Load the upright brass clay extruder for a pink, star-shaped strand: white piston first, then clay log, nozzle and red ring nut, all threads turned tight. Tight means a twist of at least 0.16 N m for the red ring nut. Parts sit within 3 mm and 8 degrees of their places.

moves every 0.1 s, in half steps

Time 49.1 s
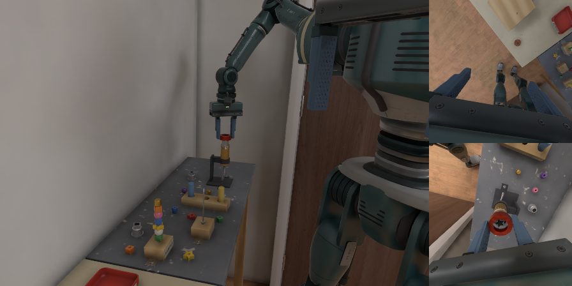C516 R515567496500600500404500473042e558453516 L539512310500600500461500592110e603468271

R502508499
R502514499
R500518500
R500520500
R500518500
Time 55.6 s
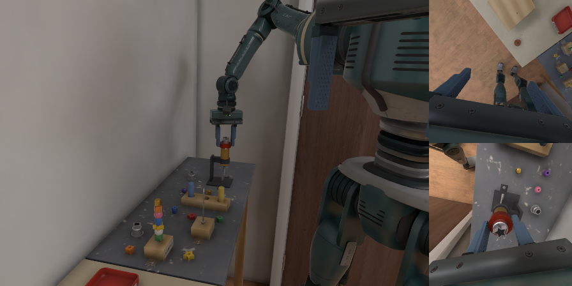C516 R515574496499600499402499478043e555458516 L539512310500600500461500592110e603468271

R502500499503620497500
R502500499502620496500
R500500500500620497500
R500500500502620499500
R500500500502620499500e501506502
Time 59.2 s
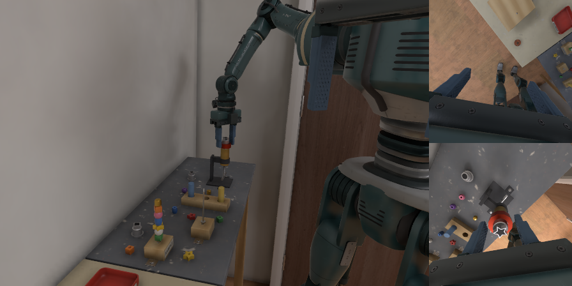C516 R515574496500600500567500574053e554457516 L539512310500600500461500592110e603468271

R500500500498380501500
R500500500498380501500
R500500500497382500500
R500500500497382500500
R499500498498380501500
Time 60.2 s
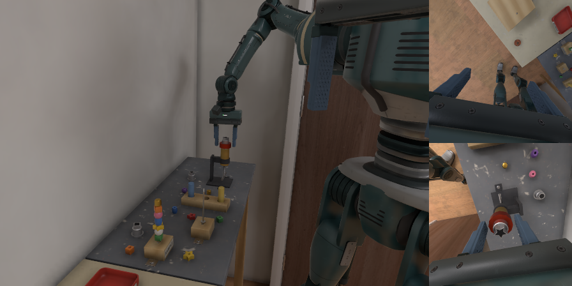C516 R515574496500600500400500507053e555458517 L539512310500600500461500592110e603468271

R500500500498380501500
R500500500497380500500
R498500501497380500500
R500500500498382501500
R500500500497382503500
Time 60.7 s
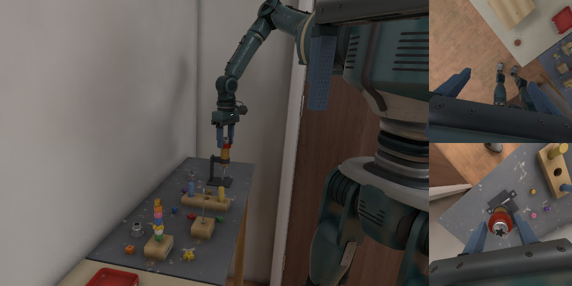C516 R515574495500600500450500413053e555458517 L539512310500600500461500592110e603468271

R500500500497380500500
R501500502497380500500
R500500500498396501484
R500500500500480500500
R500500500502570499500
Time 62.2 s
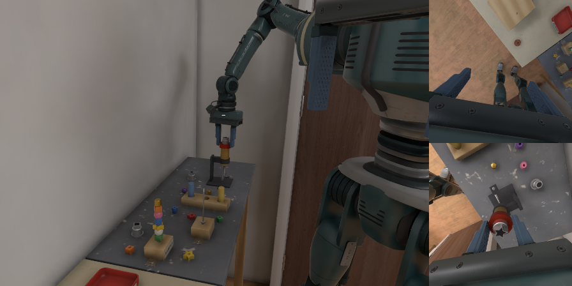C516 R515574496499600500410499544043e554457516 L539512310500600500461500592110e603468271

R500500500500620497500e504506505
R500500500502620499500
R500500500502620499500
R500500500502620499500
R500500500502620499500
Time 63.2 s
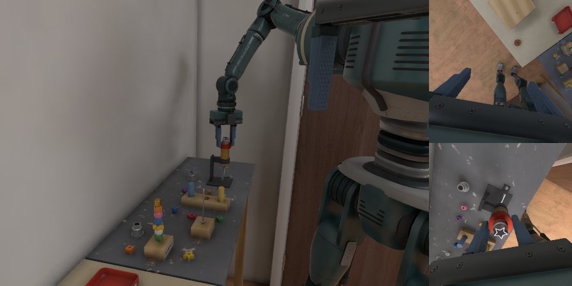C516 R515574496499600500595501533043e554458516 L539512310500600500461500592110e603467271

R500500500503620497500
R500500500503620497500
R500500500502620499500
R500500500502604499510
R500500500500520497500
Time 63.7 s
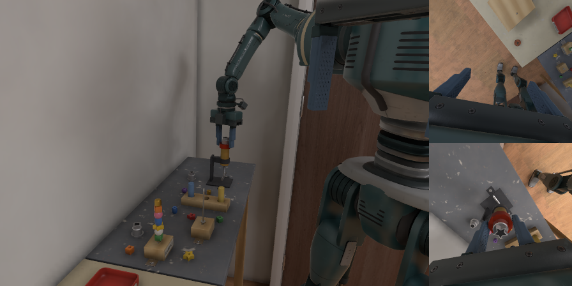C516 R515574496500600500580500439049e554457516 L539512310500600500461500592110e603467271

R500500500499432498500
R502500499498390501500
R502500499498382501500
R500500500497382500500
R500500500497382500500
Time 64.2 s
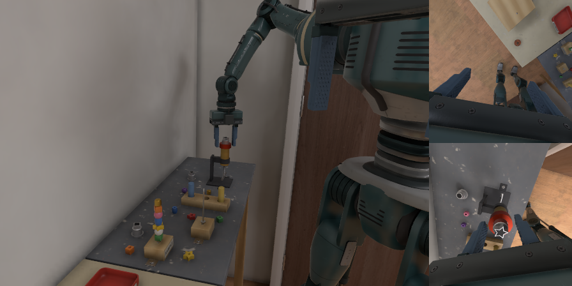C516 R515574495500600500593500536053e554458516 L539512310500600500461500592110e603467271

R501500502497382500500
R500500500498384501500
R500500500498384501500
R500500500497382500500
R500500500497382500500
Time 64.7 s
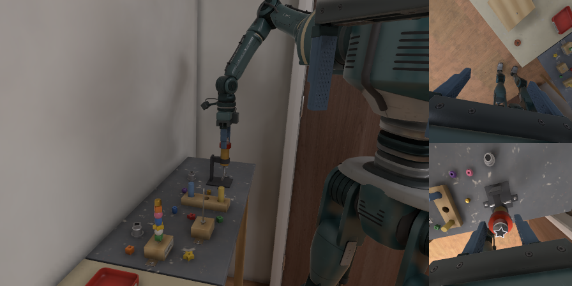C516 R515574496500600500511500599053e554458516 L539512310500600500461500592110e603467271

R500500500498382501500
R500500500498382501500
R500500500498382501500
R500500500498382501500
R500500500497382500500
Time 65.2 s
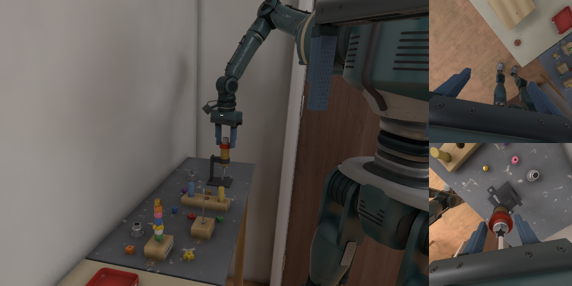C516 R515574496500600500416500554053e554458517 L539512310500600500461500592110e603467271

R500500500497382500500
R500500500498384501500
R500500500498384501500
R500500500498382501500
R499500498497382500500
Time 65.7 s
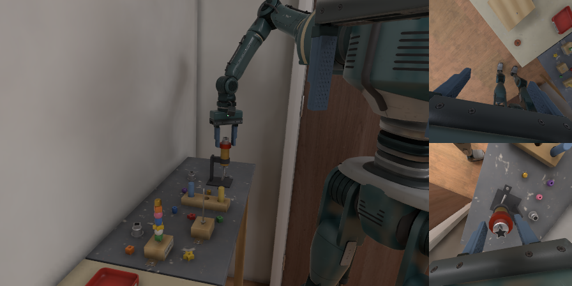C516 R516574496500600500414500450053e555458517 L539512310500600500461500592110e603467271

R500500500497390500500
R498500501498432501500
R500500500500476500500
R500500500500496500500
hold
hold
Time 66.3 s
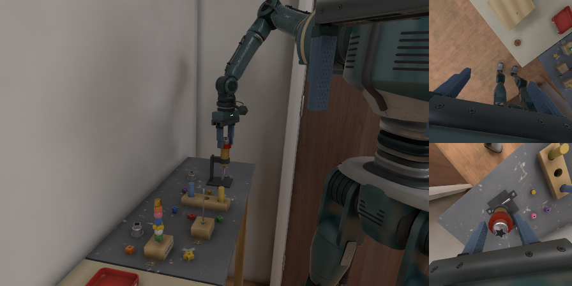C516 R515574496500600500441500419053e555458517 L539512310500600500461500592110e603467271

hold
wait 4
R500502500500524500500
R500502500500546500480
R502500499500534500500
R500500500500512500500
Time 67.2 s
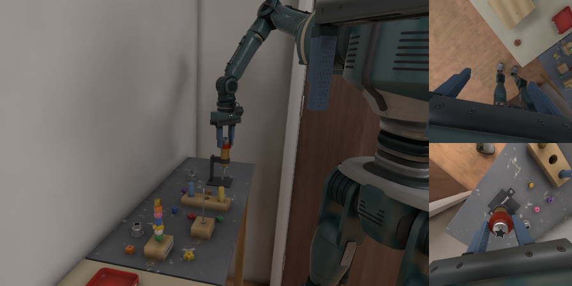C516 R515574496500600500425500434043e555458517 L539512310500600500461500592110e603467271

hold
R500500500502508499500
R500500500502548499500
R500500500502590499500
R500500500502608499500
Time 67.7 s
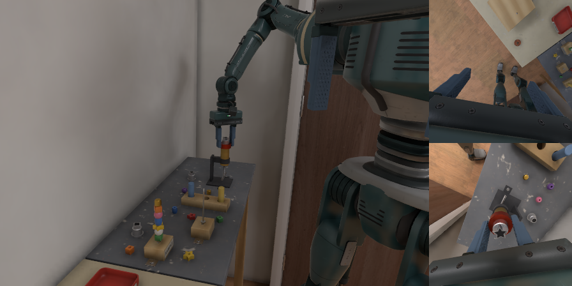C516 R515574496500600499407499464042e555458517 L539512310500600500461500592110e603467271

R500500500503612497500
R500500500503614497500
R500500500503614497500
R502500499502614496500
R502500499502614496500e503506503
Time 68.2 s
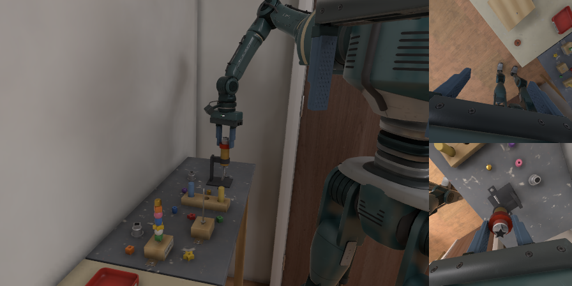C516 R515574496499600500423499563042e554458516 L539512310500600500461500592110e603467271

R502500499502614496500
R502500499500614497500
R502500499500614497500
R500500500502614499500
R500500500502614499500
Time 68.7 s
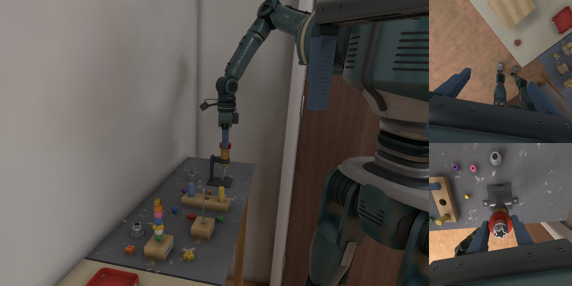C516 R515574496499600500518500598042e554458517 L539512310500600500461500592110e603468271

R500500500502614499500
R500500500503614497500
R500500500503614497500
R500500500503614497500
R502500499503614497500
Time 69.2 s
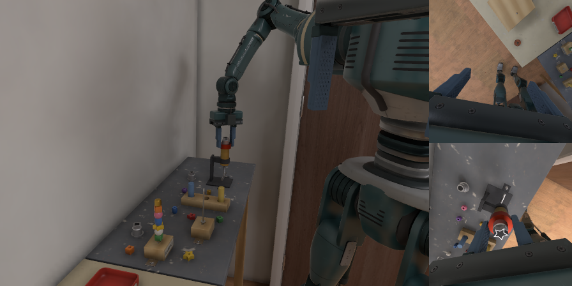C516 R515575496499600499595501532042e554458516 L539512310500600500461500592110e603468271

R502500499503614497500
R501500502503610497500
R501500502502572496500
R501500502500528497500
hold
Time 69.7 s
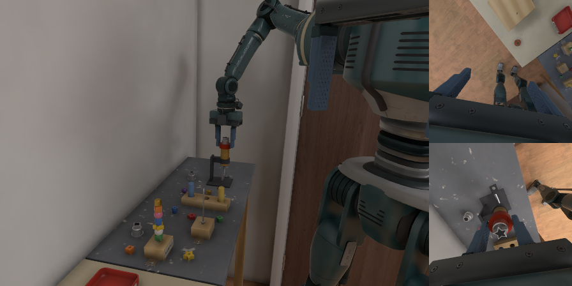C516 R515574495499600500593500463043e554458516 L539512310500600500461500592110e603468271

hold
R501500502502502499523
R501496502502500499500
R500480500e513490500
R499462498
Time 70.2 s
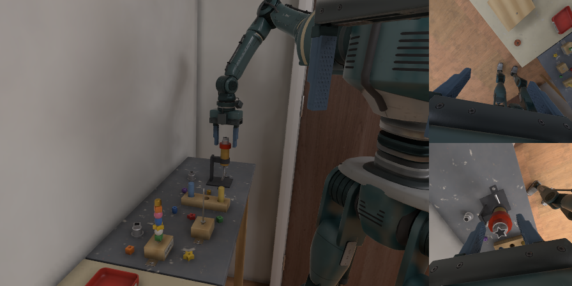C516 R515573496500600500593500463065e555457516 L539512310500600500461500592110e603468271

R500442497
R500430500
R500426500
R499432498497500500500
R499446498
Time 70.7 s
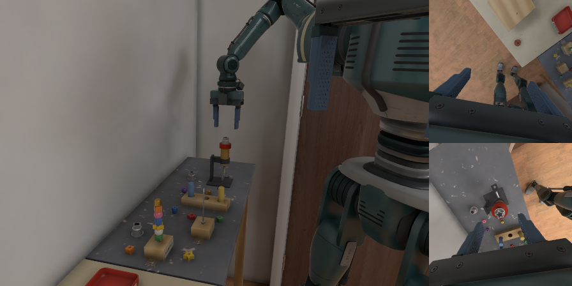C516 R515555495500600500593500463066e565445513 L539512310500600500461500592110e603468271

R500462500
R500480500
hold
hold
R498500501
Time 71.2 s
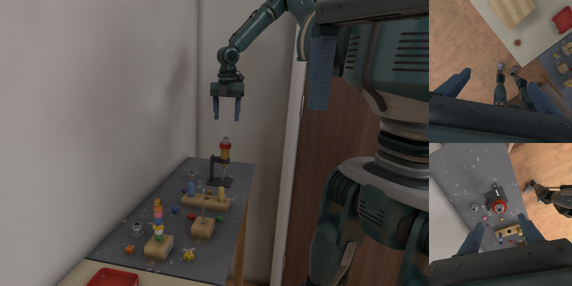C516 R516549495500600500593500463066e568443512 L539512310500600500461500592110e603468271

hold
R500500500
hold
hold
hold
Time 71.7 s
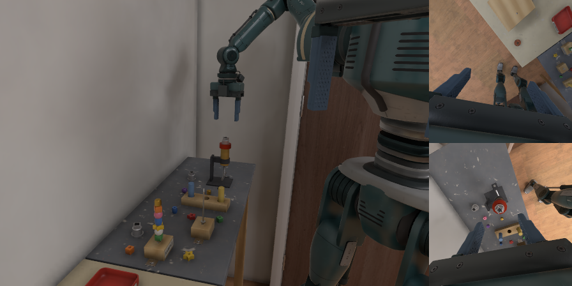C516 R515549496500600500593500463066e568443512 L539512310500600500461500592110e603468271

done
